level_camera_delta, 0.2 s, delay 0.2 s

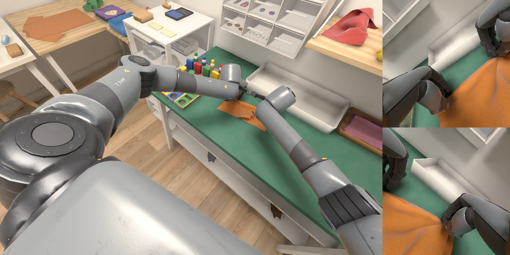R 362 592 484, 1 100 4, 66 -4 75, 0, tips 16 46 121, 24 53 123, 6 55 125, -13 49 121. L 227 593 578, 1 100 -1, -62 0 -79, 13, tips 17 -34 123, 25 -63 125, 6 -64 125, -14 -60 121. Base. Camera 610, 0 83 56, 100 0 0

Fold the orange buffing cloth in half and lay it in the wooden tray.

R500502500499501500500t505526485i498484492m500488494r500500500 L498501497501500501490t500496501i500508500m500507500r501507500 B500500500
